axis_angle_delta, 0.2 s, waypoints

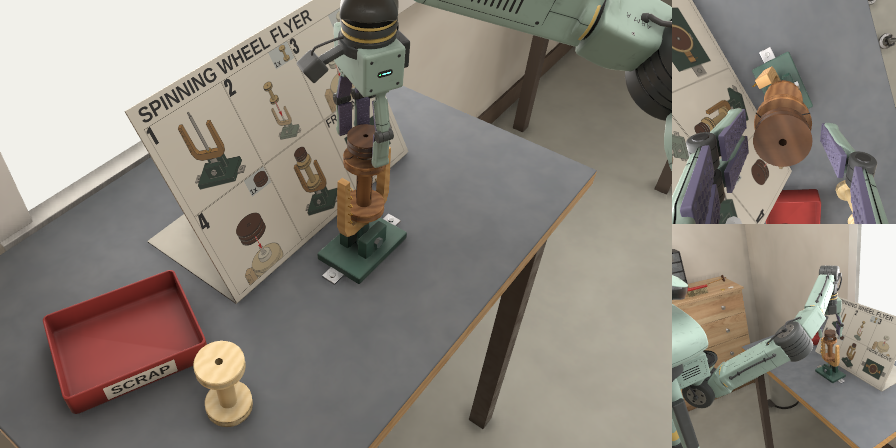R 766 -82 214, 0 0 -100, -85 52 0, 66. Base. Camera 409 510 763, 40 -58 -72, -83 -56 -1

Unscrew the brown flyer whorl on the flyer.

rotation: 0.56 -0.83 0.00 0.5; gripper: 2.6
base: 0.0 0.0 0.0
